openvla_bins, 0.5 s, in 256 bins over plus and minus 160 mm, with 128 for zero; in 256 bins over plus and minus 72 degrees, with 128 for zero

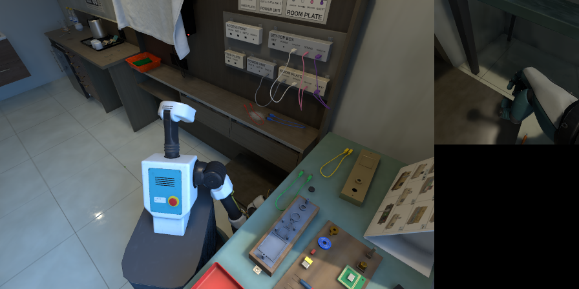R 411 459 1558, 27 41 87, 82 38 -43, 13, tips 17 27 106, 17 67 108, 6 43 74, -10 40 66, -21 39 59. Base. Camera 1643, -7 -73 -68

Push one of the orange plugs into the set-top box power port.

128 127 128 128 128 128 36 128 128 128 128 128 128 128 128 128 128 128 128 128 128 128 172 187 126
